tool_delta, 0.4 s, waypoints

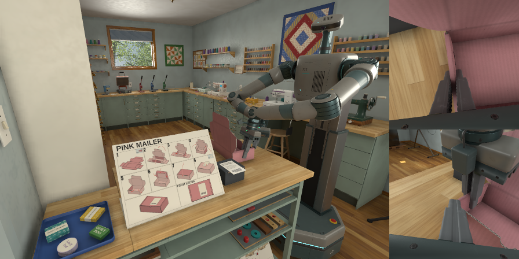R 355 462 1100, -43 39 -82, -88 1 47, 0. L 282 504 1059, -23 97 -10, -37 0 93, 9. Base. Camera 544, 0 30 95, 100 1 0

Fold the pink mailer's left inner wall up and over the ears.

R499508510498501499501 L488504501500495500496 B500500500
